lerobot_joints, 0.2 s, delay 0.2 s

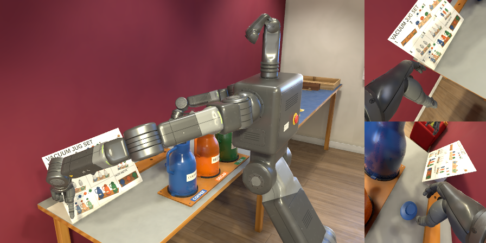R joints 72 29 -87 64 109 -54 -56, 551 -107 150, -1 -1 -100, 20 98 -1, 62, tips 15 8 124, 24 85 125, 6 85 125, -10 40 66, -22 39 59. L joints 82 68 -110 51 145 -48 -73, 486 571 164, 0 0 -100, -86 51 0, 92, tips 15 6 125, 23 -101 125, 6 -100 125, -10 -41 66, -21 -39 59. Torso joints 363. Base. Camera -410 1107 811, 56 -76 -33, -81 -58 -2
{"right_j1.pos": 72.2, "right_j2.pos": 29.4, "right_j3.pos": -86.7, "right_j4.pos": 64.1, "right_j5.pos": 108.6, "right_j6.pos": -54.0, "right_j7.pos": -56.0, "right_grip.pos": 64, "right_thumb_x.pos": 14.8, "right_thumb_y.pos": 8.3, "right_thumb_z.pos": 124.3, "right_index_x.pos": 23.6, "right_index_y.pos": 84.8, "right_index_z.pos": 125.0, "right_middle_x.pos": 6.4, "right_middle_y.pos": 85.4, "right_middle_z.pos": 125.5, "right_ring_x.pos": -9.7, "right_ring_y.pos": 39.9, "right_ring_z.pos": 66.0, "right_little_x.pos": -21.6, "right_little_y.pos": 39.5, "right_little_z.pos": 59.1, "left_j1.pos": 81.8, "left_j2.pos": 68.5, "left_j3.pos": -110.3, "left_j4.pos": 50.9, "left_j5.pos": 145.2, "left_j6.pos": -48.1, "left_j7.pos": -72.7, "left_grip.pos": 96, "left_thumb_x.pos": 15.2, "left_thumb_y.pos": 6.5, "left_thumb_z.pos": 124.5, "left_index_x.pos": 23.3, "left_index_y.pos": -100.6, "left_index_z.pos": 125.3, "left_middle_x.pos": 5.9, "left_middle_y.pos": -100.3, "left_middle_z.pos": 125.5, "left_ring_x.pos": -9.6, "left_ring_y.pos": -40.6, "left_ring_z.pos": 65.6, "left_little_x.pos": -21.3, "left_little_y.pos": -39.3, "left_little_z.pos": 59.3, "t1.pos": 362.6, "forward.pos": 0.0, "left.pos": 0.0, "turn_left.pos": 0.0}

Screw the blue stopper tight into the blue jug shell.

{"right_j1.pos": 67.2, "right_j2.pos": 22.5, "right_j3.pos": -83.4, "right_j4.pos": 49.6, "right_j5.pos": 112.0, "right_j6.pos": -61.2, "right_j7.pos": -76.8, "right_grip.pos": 64, "right_thumb_x.pos": 14.8, "right_thumb_y.pos": 8.6, "right_thumb_z.pos": 124.3, "right_index_x.pos": 23.6, "right_index_y.pos": 85.0, "right_index_z.pos": 125.0, "right_middle_x.pos": 6.4, "right_middle_y.pos": 85.8, "right_middle_z.pos": 125.5, "right_ring_x.pos": -9.8, "right_ring_y.pos": 39.9, "right_ring_z.pos": 65.9, "right_little_x.pos": -21.4, "right_little_y.pos": 39.5, "right_little_z.pos": 59.2, "left_j1.pos": 81.9, "left_j2.pos": 68.6, "left_j3.pos": -110.4, "left_j4.pos": 51.1, "left_j5.pos": 145.1, "left_j6.pos": -48.1, "left_j7.pos": -72.6, "left_grip.pos": 96, "left_thumb_x.pos": 15.1, "left_thumb_y.pos": 6.6, "left_thumb_z.pos": 124.5, "left_index_x.pos": 23.4, "left_index_y.pos": -99.8, "left_index_z.pos": 125.9, "left_middle_x.pos": 5.9, "left_middle_y.pos": -100.7, "left_middle_z.pos": 125.4, "left_ring_x.pos": -9.6, "left_ring_y.pos": -40.6, "left_ring_z.pos": 64.9, "left_little_x.pos": -21.3, "left_little_y.pos": -39.6, "left_little_z.pos": 59.4, "t1.pos": 362.7, "forward.pos": 0.0, "left.pos": -0.1, "turn_left.pos": 0.0}
